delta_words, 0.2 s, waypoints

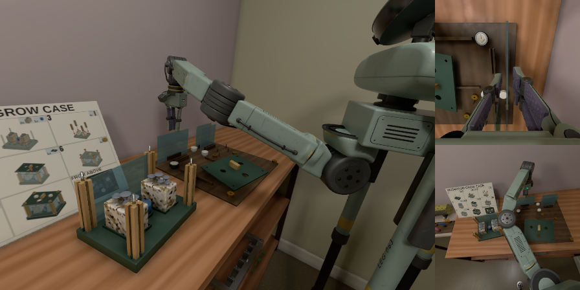R -160 243 845, 0 100 0, -83 0 55, 20. Base. Camera 395, 4 34 94, 99 -11 0

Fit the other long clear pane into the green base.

R down 57 near 1 tipaway 0 B500500500
